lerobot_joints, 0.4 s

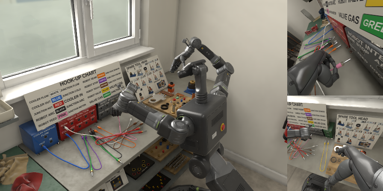R joints 144 72 -88 101 -58 95 -121, 396 -282 331, -27 55 -79, 94 -3 -34, 96, tips 15 -12 123, 21 106 124, 4 106 125, -13 107 122, -28 104 102. L joints 113 9 -110 71 -100 104 -31, 615 120 49, 18 0 -98, -2 -100 0, 0, tips 18 -39 106, 19 -54 109, 7 -45 63, -10 -43 56, -22 -42 51. Torso joints 168. Base. Camera -436 1108 974, 56 -68 -47, -77 -64 2
{"right_j1.pos": 143.7, "right_j2.pos": 71.5, "right_j3.pos": -88.0, "right_j4.pos": 101.0, "right_j5.pos": -58.0, "right_j6.pos": 95.4, "right_j7.pos": -120.9, "right_grip.pos": 100, "right_thumb_x.pos": 15.0, "right_thumb_y.pos": -12.0, "right_thumb_z.pos": 123.1, "right_index_x.pos": 21.1, "right_index_y.pos": 105.6, "right_index_z.pos": 124.2, "right_middle_x.pos": 4.0, "right_middle_y.pos": 106.3, "right_middle_z.pos": 125.3, "right_ring_x.pos": -12.5, "right_ring_y.pos": 106.7, "right_ring_z.pos": 121.6, "right_little_x.pos": -28.1, "right_little_y.pos": 104.4, "right_little_z.pos": 102.2, "left_j1.pos": 113.0, "left_j2.pos": 9.3, "left_j3.pos": -110.2, "left_j4.pos": 70.7, "left_j5.pos": -100.4, "left_j6.pos": 103.6, "left_j7.pos": -30.6, "left_grip.pos": 0, "left_thumb_x.pos": 17.7, "left_thumb_y.pos": -39.0, "left_thumb_z.pos": 106.4, "left_index_x.pos": 18.9, "left_index_y.pos": -53.7, "left_index_z.pos": 109.0, "left_middle_x.pos": 6.6, "left_middle_y.pos": -45.1, "left_middle_z.pos": 62.6, "left_ring_x.pos": -10.1, "left_ring_y.pos": -42.8, "left_ring_z.pos": 55.5, "left_little_x.pos": -21.9, "left_little_y.pos": -41.7, "left_little_z.pos": 50.5, "t1.pos": 167.8, "forward.pos": 0.0, "left.pos": 0.0, "turn_left.pos": 0.0}

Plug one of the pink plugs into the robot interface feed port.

{"right_j1.pos": 143.7, "right_j2.pos": 71.5, "right_j3.pos": -88.0, "right_j4.pos": 101.1, "right_j5.pos": -58.0, "right_j6.pos": 95.4, "right_j7.pos": -120.9, "right_grip.pos": 100, "right_thumb_x.pos": 14.9, "right_thumb_y.pos": -12.0, "right_thumb_z.pos": 123.1, "right_index_x.pos": 21.1, "right_index_y.pos": 105.6, "right_index_z.pos": 124.3, "right_middle_x.pos": 3.9, "right_middle_y.pos": 106.3, "right_middle_z.pos": 125.3, "right_ring_x.pos": -12.6, "right_ring_y.pos": 106.7, "right_ring_z.pos": 121.6, "right_little_x.pos": -28.2, "right_little_y.pos": 104.3, "right_little_z.pos": 102.2, "left_j1.pos": 110.0, "left_j2.pos": 5.5, "left_j3.pos": -110.9, "left_j4.pos": 64.0, "left_j5.pos": -101.3, "left_j6.pos": 101.8, "left_j7.pos": -31.6, "left_grip.pos": 0, "left_thumb_x.pos": 21.7, "left_thumb_y.pos": -64.7, "left_thumb_z.pos": 86.2, "left_index_x.pos": 24.7, "left_index_y.pos": -28.5, "left_index_z.pos": 86.9, "left_middle_x.pos": 6.6, "left_middle_y.pos": -45.1, "left_middle_z.pos": 62.5, "left_ring_x.pos": -10.7, "left_ring_y.pos": -42.2, "left_ring_z.pos": 56.1, "left_little_x.pos": -21.4, "left_little_y.pos": -41.3, "left_little_z.pos": 51.2, "t1.pos": 167.8, "forward.pos": 0.0, "left.pos": 0.0, "turn_left.pos": 0.0}
